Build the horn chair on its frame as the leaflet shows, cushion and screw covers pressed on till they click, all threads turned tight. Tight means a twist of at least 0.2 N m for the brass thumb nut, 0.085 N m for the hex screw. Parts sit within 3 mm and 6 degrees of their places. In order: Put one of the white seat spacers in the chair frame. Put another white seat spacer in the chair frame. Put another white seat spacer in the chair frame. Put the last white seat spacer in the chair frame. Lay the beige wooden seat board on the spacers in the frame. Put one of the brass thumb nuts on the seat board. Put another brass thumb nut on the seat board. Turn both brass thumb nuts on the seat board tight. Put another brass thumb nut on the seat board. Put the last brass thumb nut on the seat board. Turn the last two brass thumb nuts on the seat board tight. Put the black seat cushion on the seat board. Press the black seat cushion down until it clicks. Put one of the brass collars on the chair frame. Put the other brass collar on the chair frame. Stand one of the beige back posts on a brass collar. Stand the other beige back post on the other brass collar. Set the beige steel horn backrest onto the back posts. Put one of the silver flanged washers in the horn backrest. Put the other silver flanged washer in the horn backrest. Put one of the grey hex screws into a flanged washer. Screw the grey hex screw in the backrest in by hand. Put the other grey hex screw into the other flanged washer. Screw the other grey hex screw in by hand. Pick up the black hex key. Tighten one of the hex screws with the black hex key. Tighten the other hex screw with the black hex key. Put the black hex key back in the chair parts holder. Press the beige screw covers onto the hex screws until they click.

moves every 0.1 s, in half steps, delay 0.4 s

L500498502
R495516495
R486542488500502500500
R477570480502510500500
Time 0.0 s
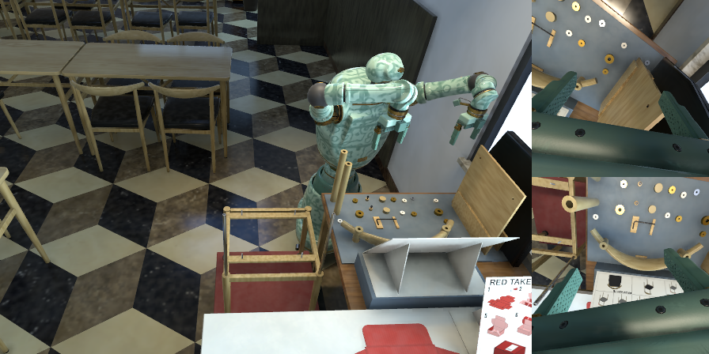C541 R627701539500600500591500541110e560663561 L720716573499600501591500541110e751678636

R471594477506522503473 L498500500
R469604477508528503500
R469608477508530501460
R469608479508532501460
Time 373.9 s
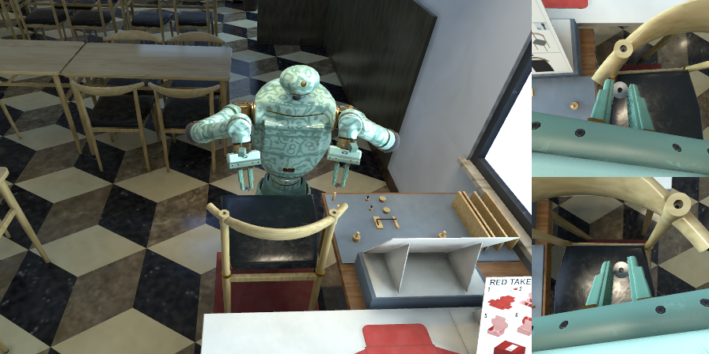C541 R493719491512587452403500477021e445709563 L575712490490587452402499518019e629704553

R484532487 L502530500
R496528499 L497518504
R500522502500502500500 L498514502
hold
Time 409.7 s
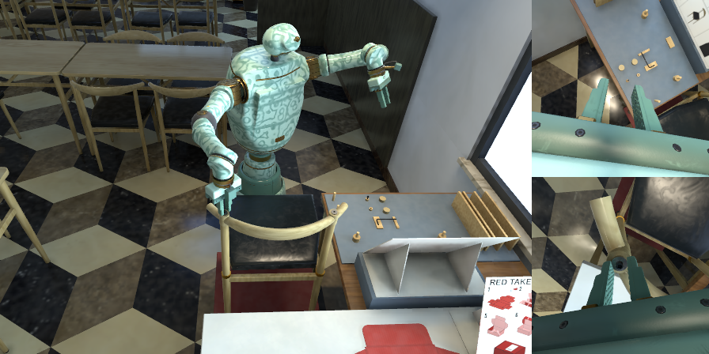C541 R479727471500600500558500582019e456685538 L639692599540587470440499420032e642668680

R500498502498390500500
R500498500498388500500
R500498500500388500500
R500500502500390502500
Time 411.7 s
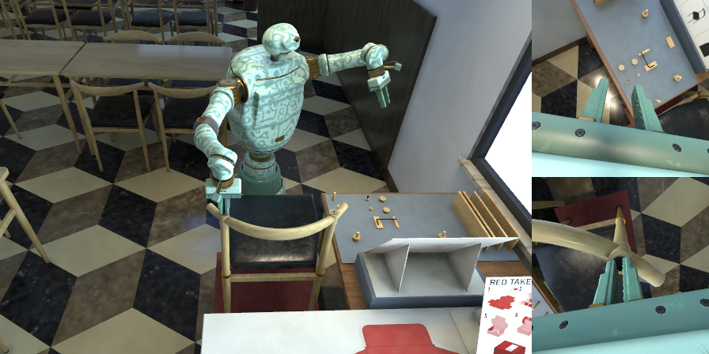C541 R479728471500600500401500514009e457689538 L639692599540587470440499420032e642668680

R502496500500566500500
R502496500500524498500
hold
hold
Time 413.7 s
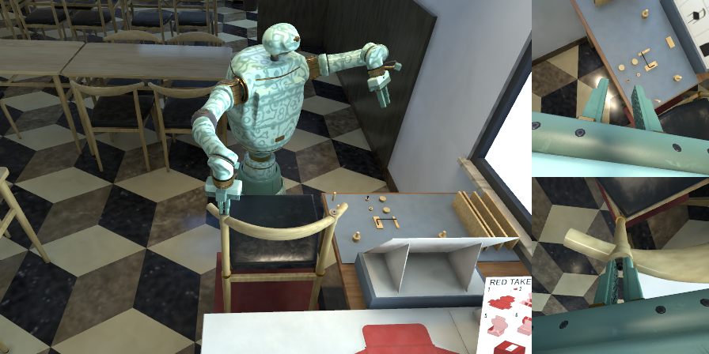C541 R479728471500600501594500466009e456682539 L639692599540587470440499420032e642668680

R502496498498612500500
R502496500498596500500
R502496500498518500500
R502496500500434500511
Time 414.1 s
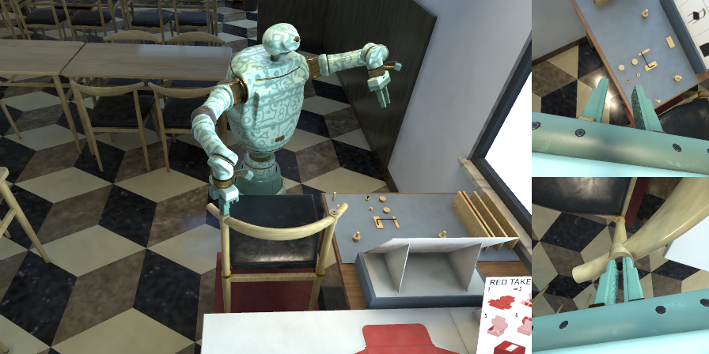C541 R479728471500600501538501407009e456680539 L639692599540587470440499420032e642668680

R502496500500396500500e502502498
R500498500500388500500
R498498500500388500500
R498500502500388500500
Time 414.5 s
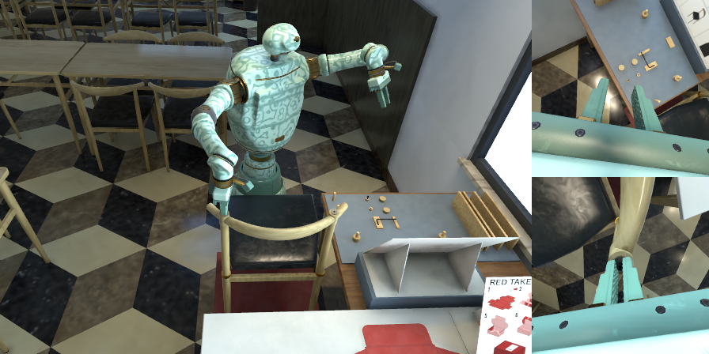C541 R479728471500600501501501400009e456680539 L639692599540587470440499420032e642668680

R498500502500388500500
R498500502500390500500
R500500502500390500500
R500500500500390500500e502504500
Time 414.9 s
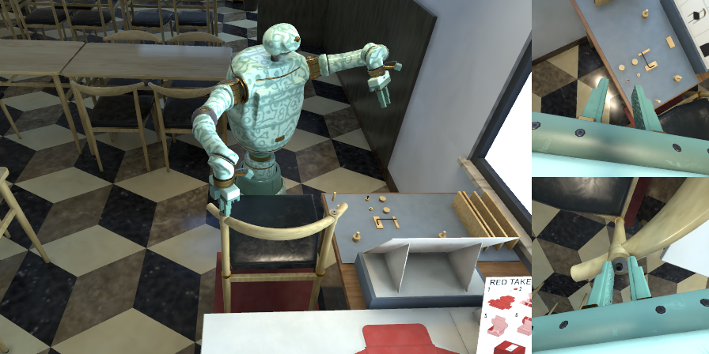C541 R480727471500600500575500434020e456681539 L639692599540587470440499420032e642669680

R500498500500388502500
R500498502500388502500
R500498502500390500500
R498500502500390500500
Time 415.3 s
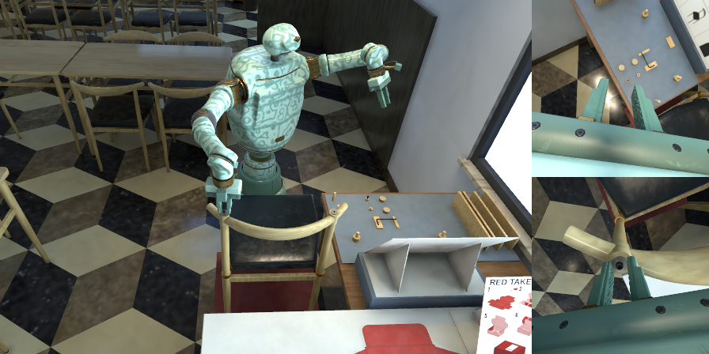C541 R479728471501600500599499512020e456683538 L639692599540587470440499420032e642669680

R500500500500390500500
R500500500500390500500
R500498502500390500500e500500500
R500498502498388500500
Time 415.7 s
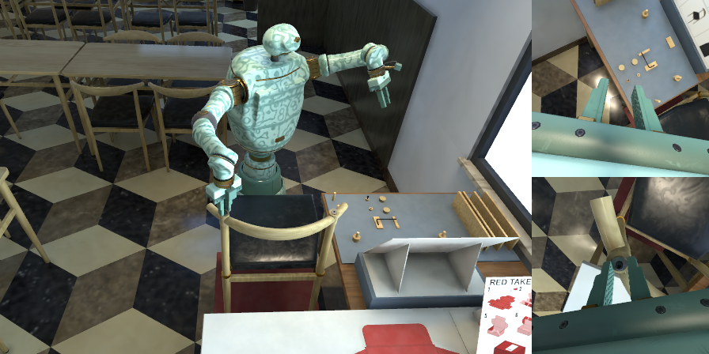C541 R479727471500600501558499582020e456685538 L639692599540587470440499420032e642669680

R500498500498388500500
R498500500500388500500
R500500500500388502500
R500500502500390500500
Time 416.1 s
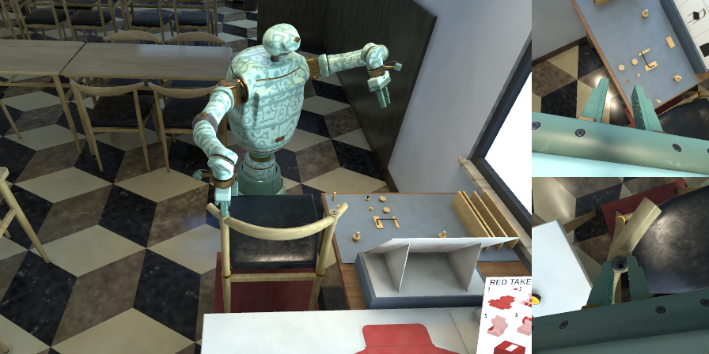C541 R479727471500600501478499598020e456686538 L639692599540587470440499420032e642669680

R500500502500390500500
R500498502498388500500
R500498500498390500500
R500500500500388500500
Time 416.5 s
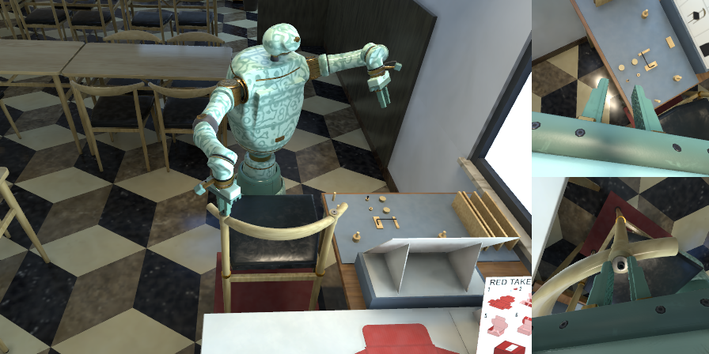C541 R479728471500600501413500549020e457688538 L639692599540587470440499420032e642669680

R500500502500388500500
R500498502500396500500e500500500
R498498502500436500500
R500500502500478500500
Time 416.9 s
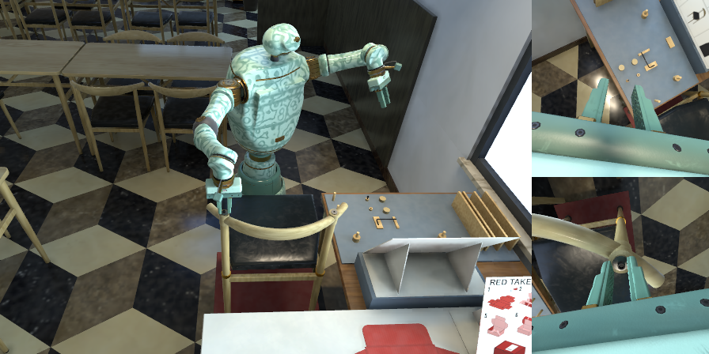C541 R479727471500600500405500468020e458690538 L639692599540587470440499420032e642669680

R500500500500496500500
hold
hold
R500498502500548500500
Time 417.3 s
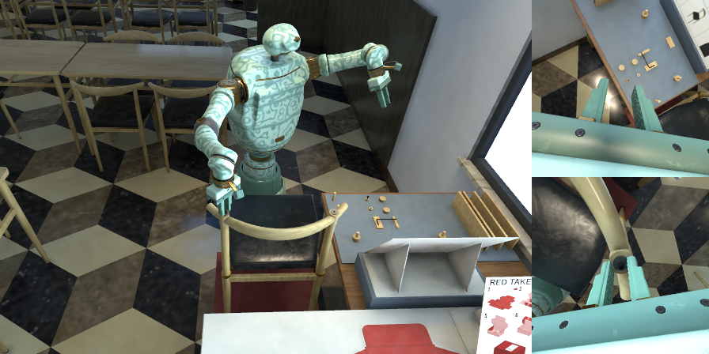C541 R479728471500600500440501420020e457691538 L639692599540587470440499420032e642669680

R500498502500594500480
R500498500500610500500
R502498500500610500500
R502498502500610500500
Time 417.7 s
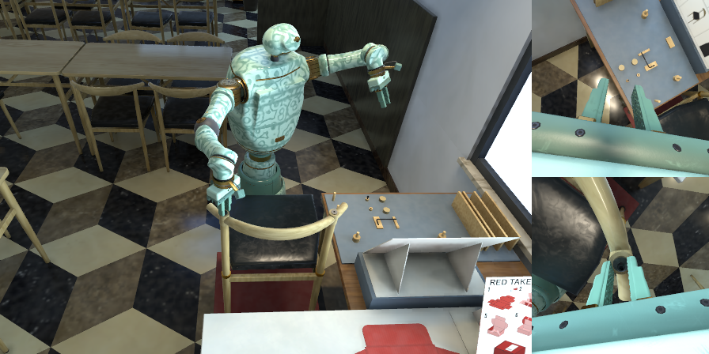C541 R479728471500600501437501422020e458690538 L639692599540587470440499420032e642669680

R502498502500612500500
R502498502500612500500
R502498500498610500500e496486499
R502498500498610500500
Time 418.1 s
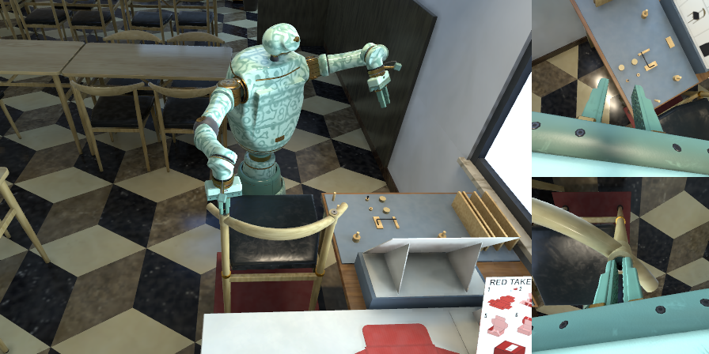C541 R479728471500600501400500493008e457689538 L639692599540587470440499420032e642669680

R502498500500612498500
R502498500500610498500
R504498501500610500500
R504498501500610500500
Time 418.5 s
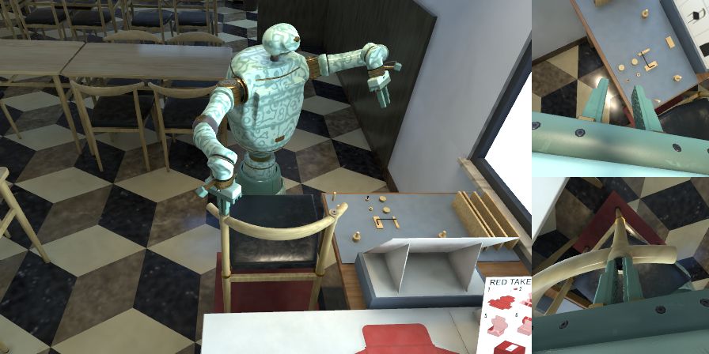C541 R479728471500600500428500570008e456687538 L639692599540587470440499420032e642668680

R504498501500610498500
R502498500498612498500
R502498500498612500500e496486501
R502498500500610500500
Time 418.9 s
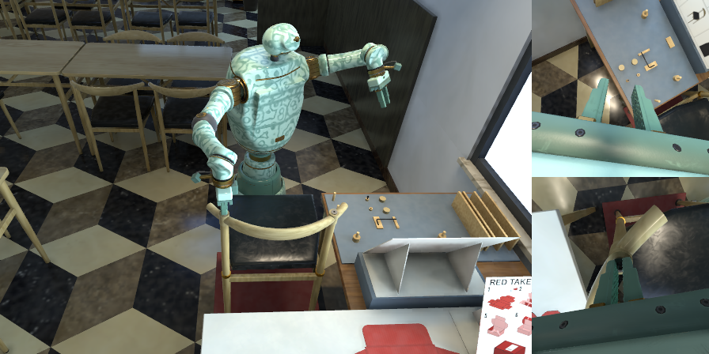C541 R479728471500600501504499600008e456686538 L639692599540587470440499420032e642668680

R504498499500610498500
R504498499498612498500
R502498498498610498500
R502498498500610498500
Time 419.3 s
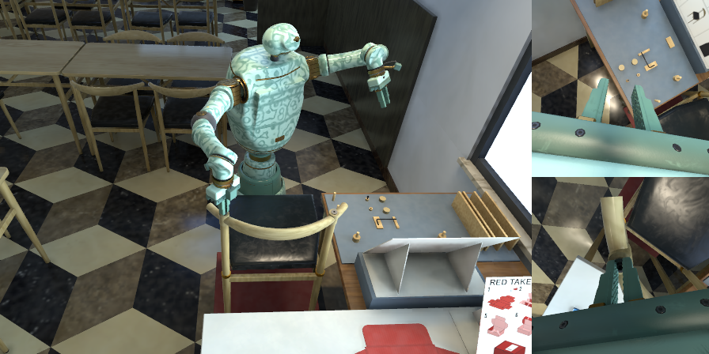C541 R479728471500600500577500564008e456684538 L639692599540587470440499420032e642668680

R502498498500612498500
R502496498498610500500e498486502
R502496498498610500500
R502496498498612500500
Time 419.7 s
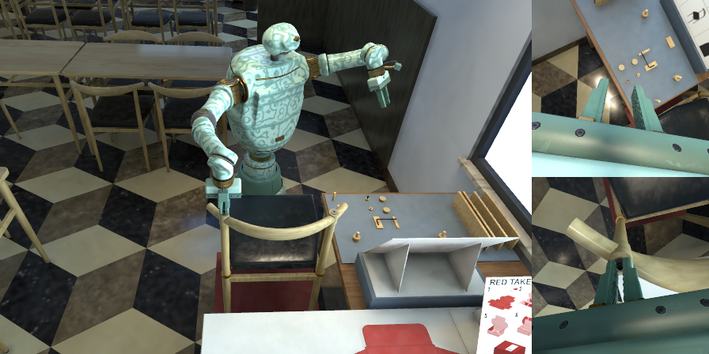C541 R479728471500600501599500486008e456683539 L639692599540587470440499420032e642668680

R502496498498612500500
R502496498498612500500
R502496498498596498500
R502496498498516500500
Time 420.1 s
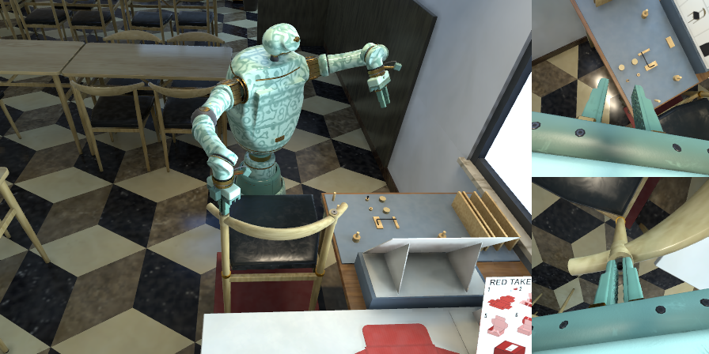C541 R479728471500600501556501417008e456680539 L639692599540587470440499420032e642669680

R502496500498434500511e498498498
R502496500498396500500
R500498500500388500500
R498500500500388500500
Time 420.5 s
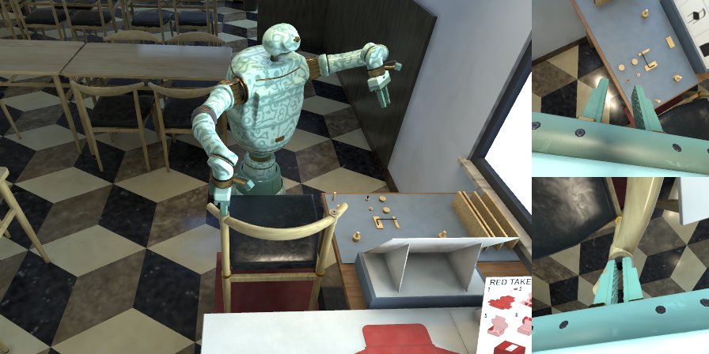C541 R479728471500600501488501401008e456680539 L639692599540587470440499420032e642669680

R500500500500390500500
R498500502500388500500
R498500502500388502500
R500500502500388502500
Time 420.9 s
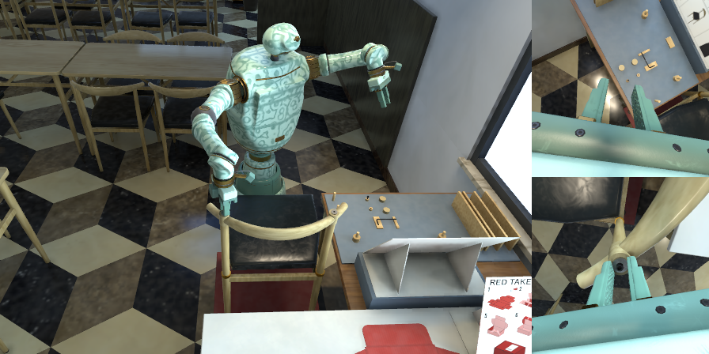C541 R479728471500600500560500420019e456681539 L639692599540587470440499420032e642668680

R500498500500390500500e502500500
R500498500500390500500
R500498502500390500500
R500500502500388502500
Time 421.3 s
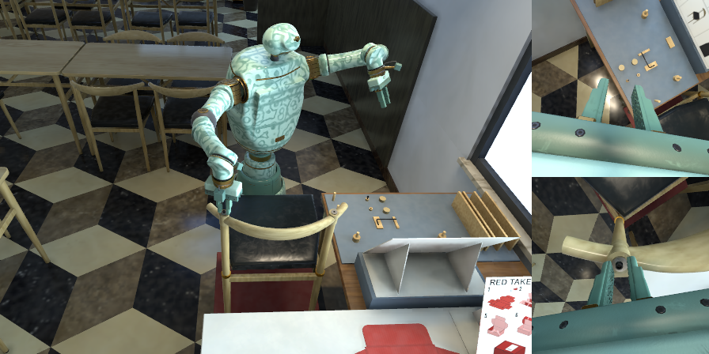C541 R479728471500600500600500491019e456683539 L639692599540587470440499420032e642668680

R500500500500388500500
R500500502500390500500
R500500502500390500500
R498500502500390502500
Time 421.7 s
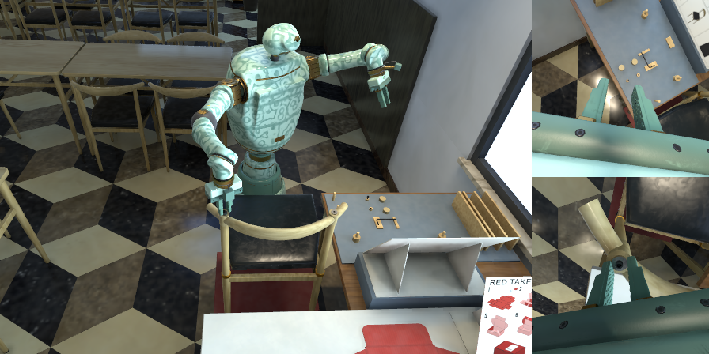C541 R479728471500600500573499568019e456684538 L639692599540587470440499420032e642668680

R500498500498396500500
R500498500498436500500
R498498500500476500500
hold
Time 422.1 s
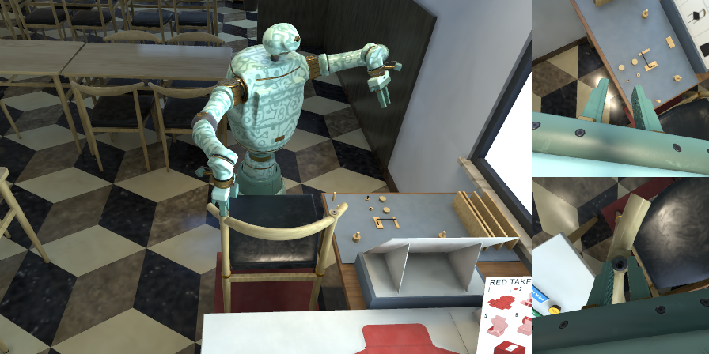C541 R479728471500600501499499600019e456687538 L639692599540587470440499420032e642668680

hold
R500500502500456500500
R500500502500408500500e498500502
R500500502500390500500
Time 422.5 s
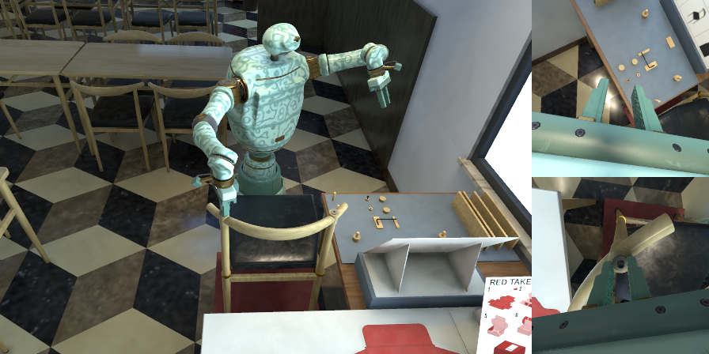C541 R479728471500600500460500592019e457687538 L639692599540587470440499420032e642668680

R500498502498390500500
R500498500498388500500
R500498500500388500500
R500500502500388500500
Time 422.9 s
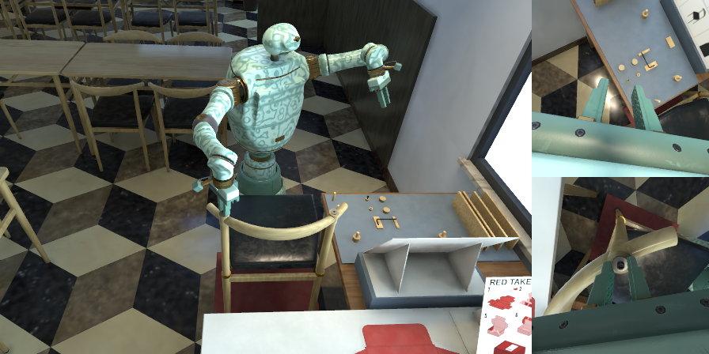C541 R479728471500600501425500566019e457688538 L639692599540587470440499420032e642669680

R500500502500390500500
R498498500500390500500
R500498500500404500500
R502500502500482500500
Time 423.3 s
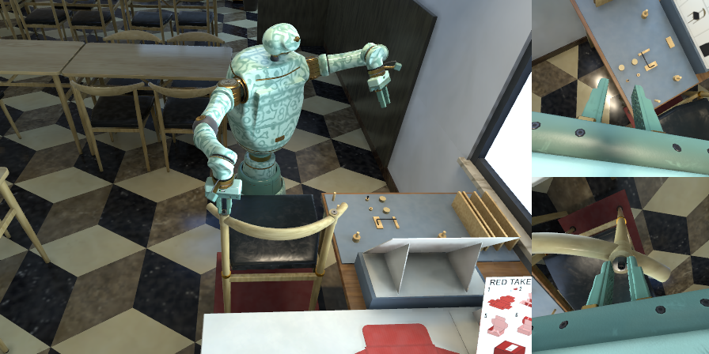C541 R479728471501600501401501488019e457690538 L639692599540587470440499420032e642668680

R500500502500566500481
R498498500500604500500e493486503
R502498502500612500500
R502498502500612500500
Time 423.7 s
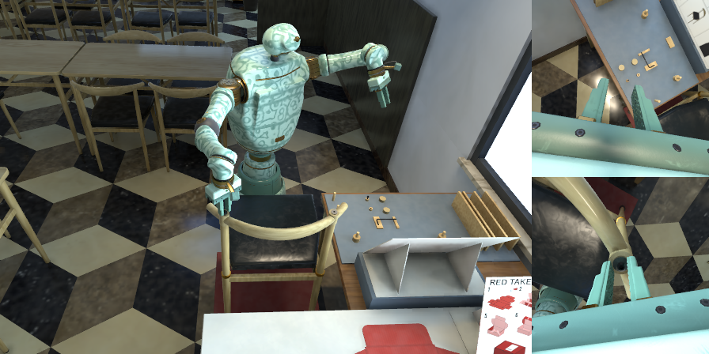C541 R479728471500600501432501427019e458691537 L639692599540587470440499420032e642668680

R502498502500612500500
R502498502500610500500
R504498503500610500500
R504498501500610500500
